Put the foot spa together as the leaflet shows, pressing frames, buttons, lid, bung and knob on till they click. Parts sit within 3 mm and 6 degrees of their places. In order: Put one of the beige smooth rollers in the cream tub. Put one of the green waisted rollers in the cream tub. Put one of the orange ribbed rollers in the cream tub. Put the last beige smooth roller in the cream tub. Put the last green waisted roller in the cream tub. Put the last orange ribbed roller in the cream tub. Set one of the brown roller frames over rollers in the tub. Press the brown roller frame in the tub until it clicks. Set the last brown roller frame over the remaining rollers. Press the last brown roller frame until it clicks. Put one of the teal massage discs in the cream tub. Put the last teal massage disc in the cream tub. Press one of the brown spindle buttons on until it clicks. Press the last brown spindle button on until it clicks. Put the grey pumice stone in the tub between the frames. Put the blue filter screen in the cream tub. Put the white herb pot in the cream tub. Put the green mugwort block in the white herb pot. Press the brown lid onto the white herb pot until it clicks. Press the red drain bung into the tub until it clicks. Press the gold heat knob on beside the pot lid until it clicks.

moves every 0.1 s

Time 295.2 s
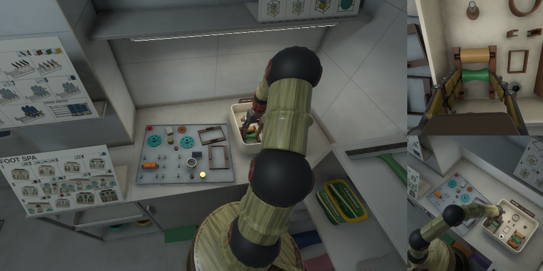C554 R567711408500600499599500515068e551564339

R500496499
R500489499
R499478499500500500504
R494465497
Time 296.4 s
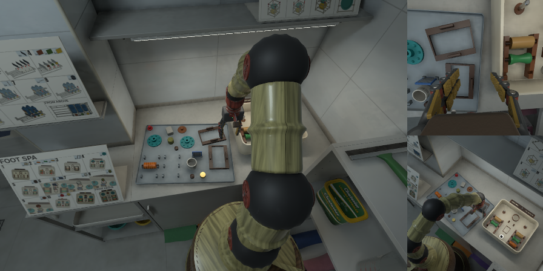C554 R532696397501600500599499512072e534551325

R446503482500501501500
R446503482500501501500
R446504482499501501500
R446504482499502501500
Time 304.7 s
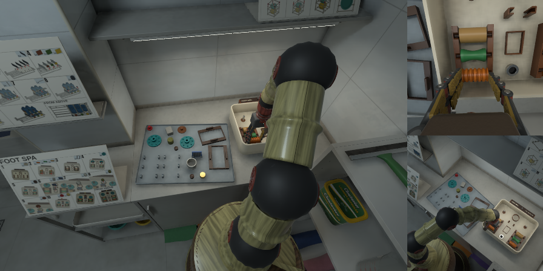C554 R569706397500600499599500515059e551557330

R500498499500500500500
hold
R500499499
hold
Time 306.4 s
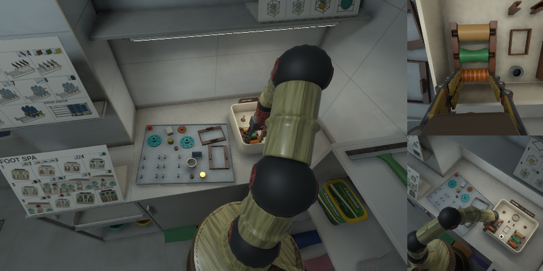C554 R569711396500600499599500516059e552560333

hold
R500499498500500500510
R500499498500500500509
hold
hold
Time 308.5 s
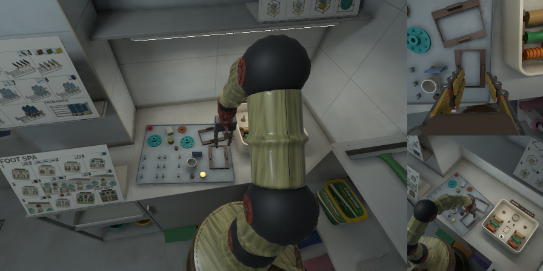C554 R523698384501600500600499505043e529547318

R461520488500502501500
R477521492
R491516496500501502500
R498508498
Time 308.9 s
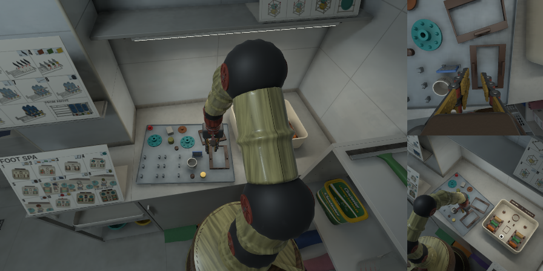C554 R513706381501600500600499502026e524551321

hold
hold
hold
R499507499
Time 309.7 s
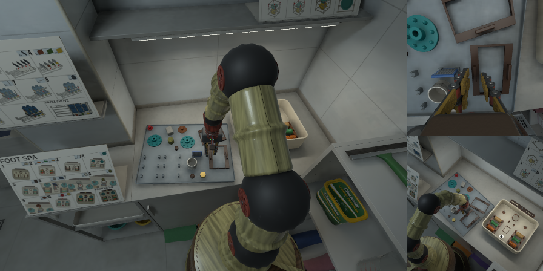C554 R512715381500600499600500502026e523556327

R500513499
R501505499
hold
hold
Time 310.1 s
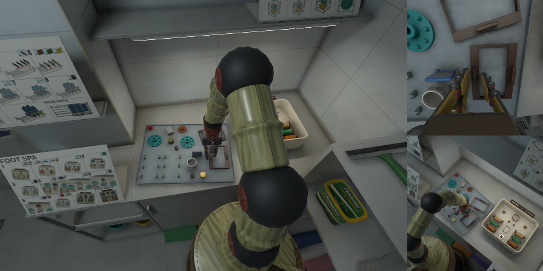C554 R512719380500600499600500503026e522558329

R500499499500500500474
hold
hold
hold
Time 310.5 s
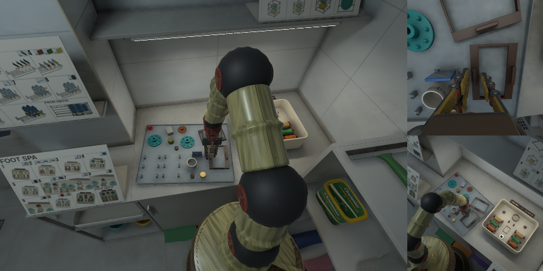C554 R512719380500600499600500503026e522559330

R500498499
hold
hold
hold
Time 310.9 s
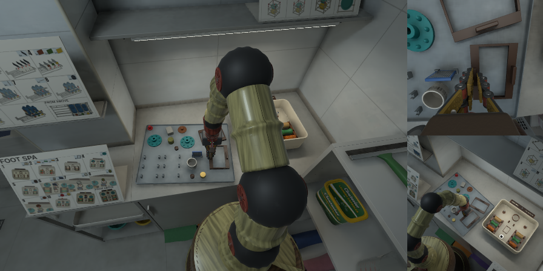C554 R512719380500600499600500503008e522559330

hold
hold
hold
hold
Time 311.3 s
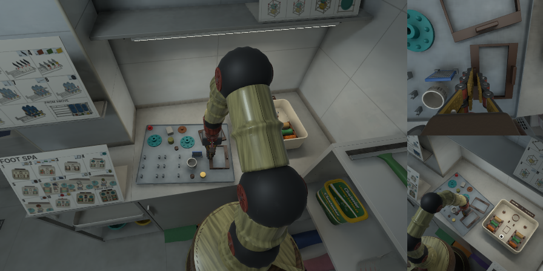C554 R512719380500600499600500503007e522559330

hold
hold
R501498499
hold
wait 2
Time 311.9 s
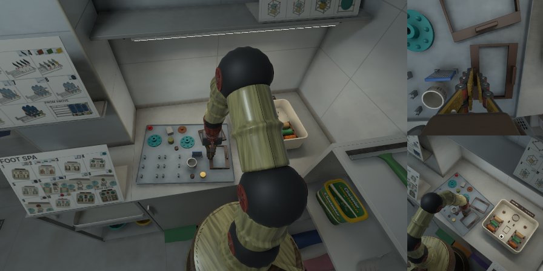C554 R512719380500600499600500503007e522559330

R500488499
R500477500
R501461500
R504453499
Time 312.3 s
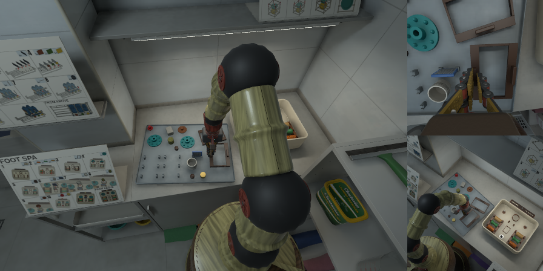C554 R512711380499600500600501503007e524554324

R513449503
R524452508
R538464513499499500500
R547477516500498499500
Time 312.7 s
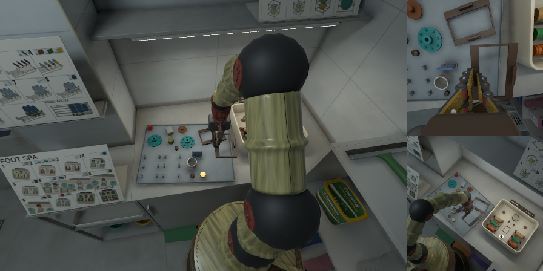C554 R521692384499600500600501503007e530545315

R553488517500498499500
R555492518500498499500
R555494518500498499500
R555495519500498499500
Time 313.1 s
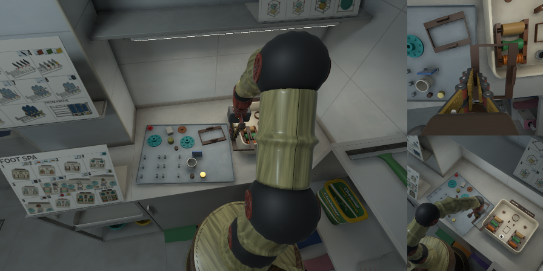C554 R542689392498600500600502506007e538546317

R554495518500498499500
R554495518500498499500
R554494517500498498500
R555494517500498498500
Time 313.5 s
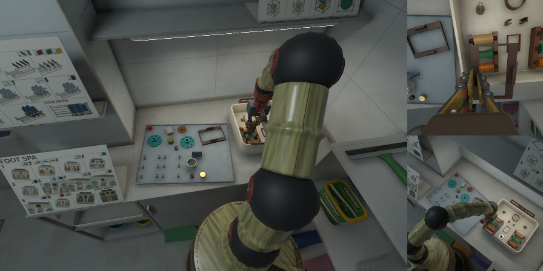C554 R561688398498600499600502509007e547549323

R555495517501498499500
R554495518501498499500
R554495518500498499500
R554495518500498499500
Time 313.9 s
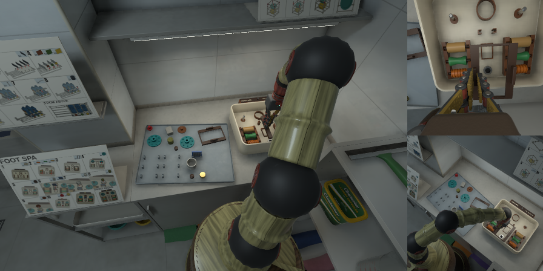C554 R586686407499600499599502512007e556553329

R553500517500498499500
R550508516501498499500
R538524512
R525535507501499499500
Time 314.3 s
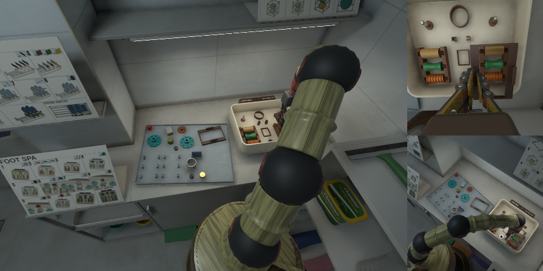C554 R605690414498600499599502515007e567562336

R511535502
R503525501
R499512499
R499503498
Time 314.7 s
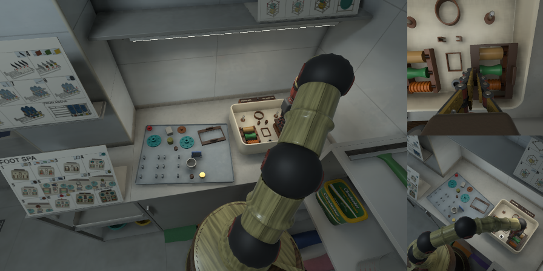C554 R608702415499600499599501515007e570569340

hold
hold
R500499499
R500501499
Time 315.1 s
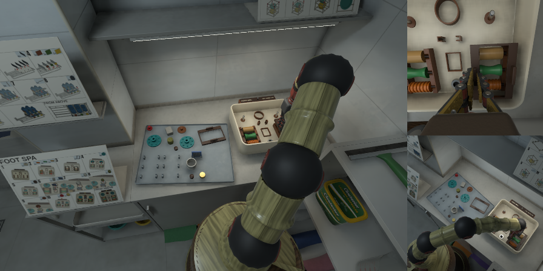C554 R608702415499600499599501515007e570569340

R499503498
R499504497
R500503498
R500503498
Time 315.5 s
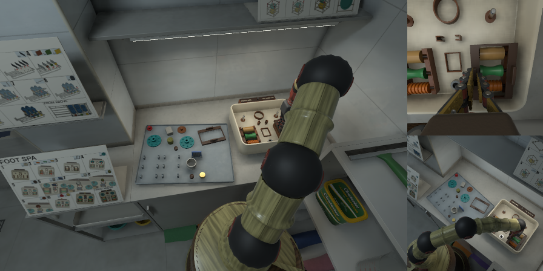C554 R608704415499600499599501515007e570570341

R500504499
R499504498
R499504498
R499504498
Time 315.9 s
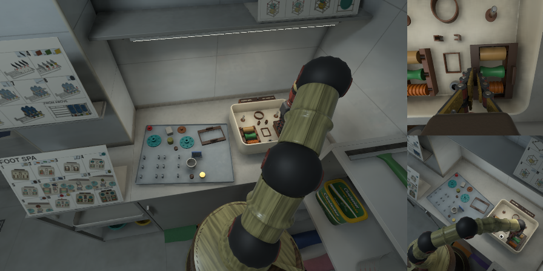C554 R608706414499600499599501515007e571571342

R500504499
R500503499
hold
hold
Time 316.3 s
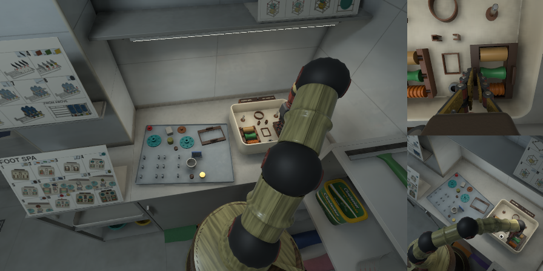C554 R608708414499600499599501515007e571572342

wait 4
R499498498
hold
hold
R500499499500500500510
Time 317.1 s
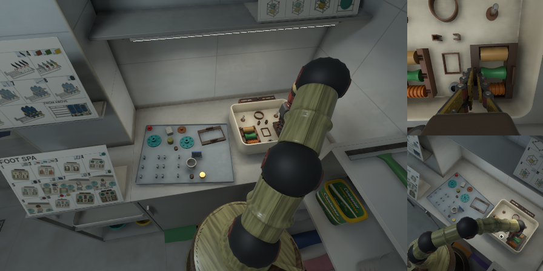C554 R608708414499600499599501515007e571572342

R500499499500500500509
hold
hold
R499498498
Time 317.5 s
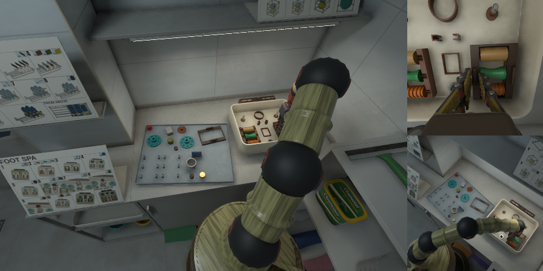C554 R608708414499600499599501515016e571572342

hold
R500497498500500500540
R501492499500500500540
R503486500500500500540
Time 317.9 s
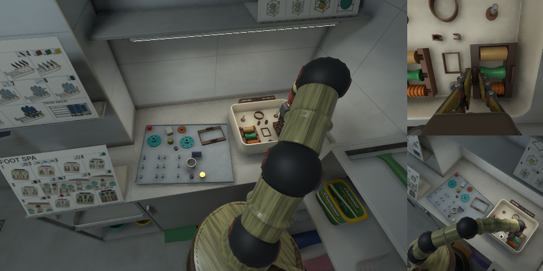C554 R608708414499600499599501515016e571571342

R510486501500500500540
R520492501500500500540
R525498502501500500540
R524500503501500499540
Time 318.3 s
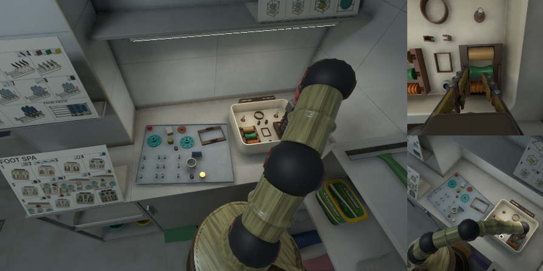C554 R616705416499600500599501515036e574572342

R515499502500500499540
R506498499500500500534
R500497499
hold
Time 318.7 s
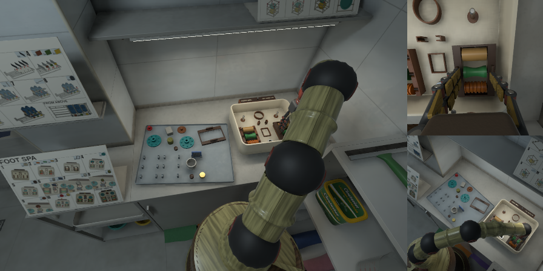C554 R619705416499600499599501515072e576574342

hold
hold
R500502499
R500506499
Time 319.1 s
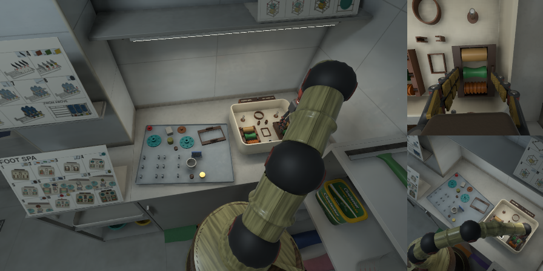C554 R619706416499600499599501515075e576574342

R499508499
R499507499
R499509498500500500500
R499512498
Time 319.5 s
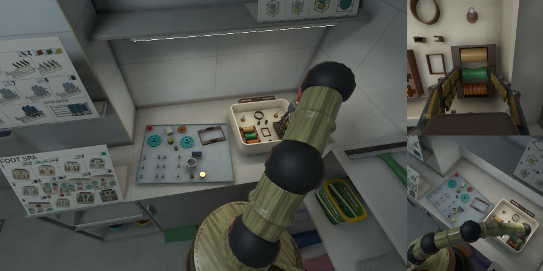C554 R620707418500600500599500515076e577575344

R499513498
R499511498
R499505498
R498499498
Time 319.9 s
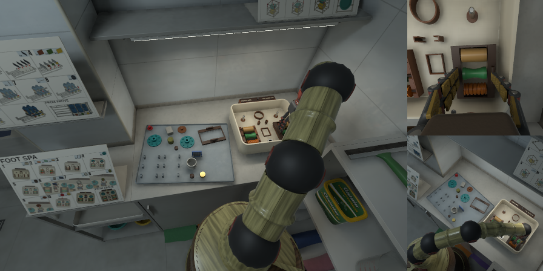C554 R620707418499600499599501515076e578576345

R499498498
hold
hold
R498488497
